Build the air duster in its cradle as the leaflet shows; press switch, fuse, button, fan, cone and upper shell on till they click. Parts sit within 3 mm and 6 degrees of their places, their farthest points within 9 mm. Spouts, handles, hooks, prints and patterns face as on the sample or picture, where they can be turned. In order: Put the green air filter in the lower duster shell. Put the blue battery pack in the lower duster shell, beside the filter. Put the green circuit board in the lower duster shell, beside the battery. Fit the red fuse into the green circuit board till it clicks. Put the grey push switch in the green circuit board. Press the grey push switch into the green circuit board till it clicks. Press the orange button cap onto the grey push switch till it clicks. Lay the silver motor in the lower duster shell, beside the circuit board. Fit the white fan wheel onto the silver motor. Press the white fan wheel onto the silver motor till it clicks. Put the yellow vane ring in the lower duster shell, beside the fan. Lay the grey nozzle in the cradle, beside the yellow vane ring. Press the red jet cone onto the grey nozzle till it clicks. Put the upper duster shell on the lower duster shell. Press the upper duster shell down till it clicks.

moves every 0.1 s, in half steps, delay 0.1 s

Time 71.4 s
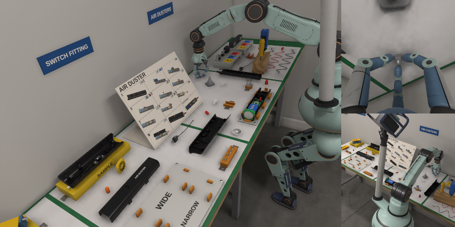C534 R526668608500600501402500519026t500479647i518510646m482510646e596573567

hold
Rt500505500i496498500m504498500
hold
Rt500505500i496498500m504498500
Rt500505500i496498500m504498500
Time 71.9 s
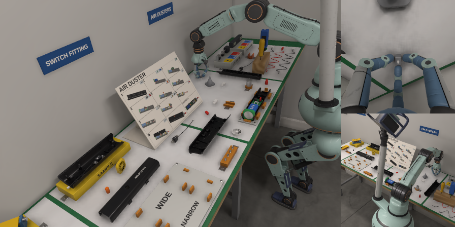C534 R526668608500600501402499519020t500482647i516509647m484509647e596573567

Rt500505500i496498500m504498500
Rt500505500i496498500m504497500
Rt500500499i500500499m504497500
Rt500502499i498498499m501499499
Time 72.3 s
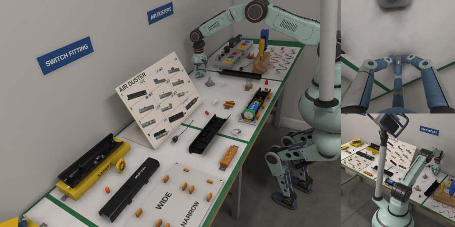C534 R526668608500600501402499519013t500486647i513508647m488507647e596573567

Rt500507497i492495496m507496496
Rt500512494i486491492m512494492
R500484500t500510495i487492493m511494494
R502454498
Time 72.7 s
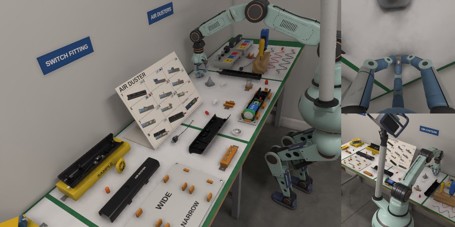C534 R526668608500600501402499519010t500488647i512508647m490506646e596573567

R509424491500490500500
R520402475500478500500
R533406458500462498500
R548428441500448498500t500509496i488491493m510494494
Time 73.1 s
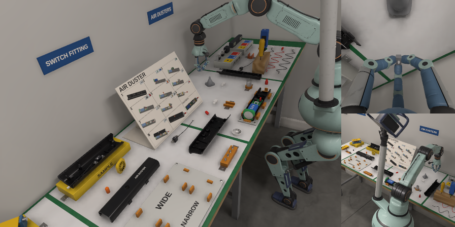C534 R528653605499600501401499511009t500488646i512508646m490506646e600563564

R555456432500440498500t500511495i486490492m512493493
R557478430500438498500t500512494i484489490m514492492
R555494432500438498500t500513493m514492491
R555498432500438498500
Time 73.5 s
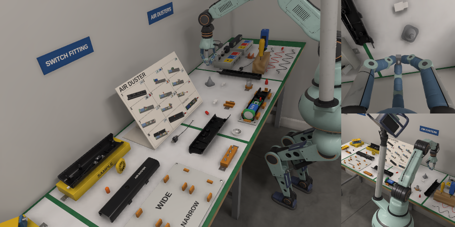C534 R539642592499600502405500469009t500488646i512507646m490506646e611546555

R557500430500438496500
R557500430500438496500
R555500432500438498500
R553500432500438498500
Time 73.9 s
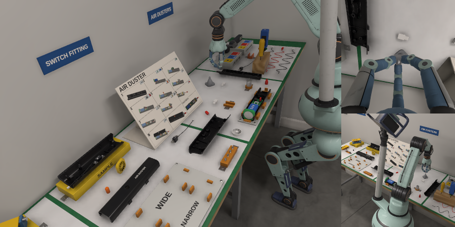C534 R550642578500600502425502434008t500488646i512507646m491505646e621535548

R555500432500438496500
R555500430498438496500
R555500432498438496500
R555500432500438496500
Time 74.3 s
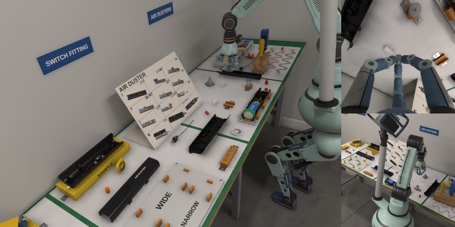C534 R563642561501600503469503405008t500488646i512507646m491505646e630528542

R551500437500444496500
R542500447498454498500i484488490m514493492
R529500466498470498500
R513500485498486498500
